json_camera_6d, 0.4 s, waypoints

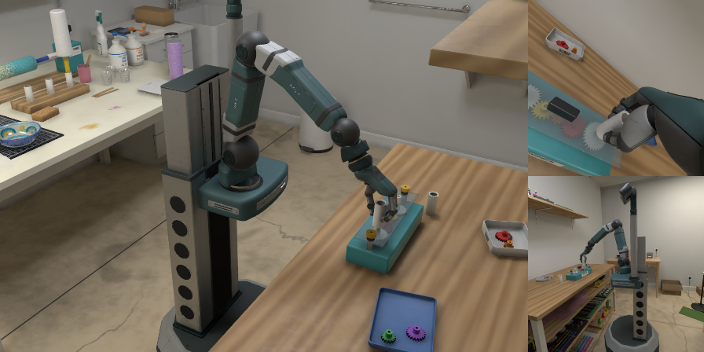R 306 100 1454, 1 88 47, 75 31 -58, 20, tips 14 29 124, 23 64 125, 4 64 124. Base. Camera 925, 0 -88 -48
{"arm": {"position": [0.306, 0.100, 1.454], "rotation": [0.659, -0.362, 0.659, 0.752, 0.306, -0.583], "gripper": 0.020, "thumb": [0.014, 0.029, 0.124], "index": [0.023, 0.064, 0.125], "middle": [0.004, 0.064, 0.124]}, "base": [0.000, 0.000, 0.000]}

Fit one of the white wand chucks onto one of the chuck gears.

{"arm": {"position": [0.305, 0.105, 1.458], "rotation": [0.658, -0.363, 0.660, 0.753, 0.310, -0.581], "gripper": 0.005, "thumb": [0.020, 0.069, 0.104], "index": [0.020, 0.043, 0.117], "middle": [0.006, 0.045, 0.116]}, "base": [0.000, 0.000, 0.000]}
